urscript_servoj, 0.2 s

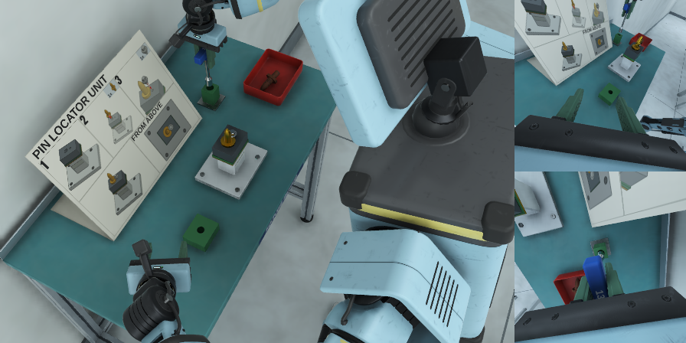R joints 111 26 -110 57 -75 81 -59, 615 -259 1011, -1 -1 -100, 100 -5 -1, 20. L joints 60 78 -57 118 -67 38 -44, 441 254 1031, 37 -73 -57, -89 -45 0, 60. Torso joints 493. Base. Camera 87 589 2023, 22 -49 -84, -91 -41 0
servoj([1.9361, 0.4608, -1.9164, 0.9934, -1.3153, 1.4082, -1.0331]) # right
rq_move(209) # right
servoj([1.0466, 1.3591, -0.9975, 2.0597, -1.1771, 0.6595, -0.7604]) # left
rq_move(117) # left
set_torso([0.493])
set_base([0.000, 0.000, 0.0000])

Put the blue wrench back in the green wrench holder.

servoj([1.9139, 0.4574, -1.9192, 0.9861, -1.3255, 1.3858, -1.0348]) # right
rq_move(255) # right
servoj([1.0453, 1.3598, -0.9977, 2.0599, -1.1750, 0.6587, -0.7627]) # left
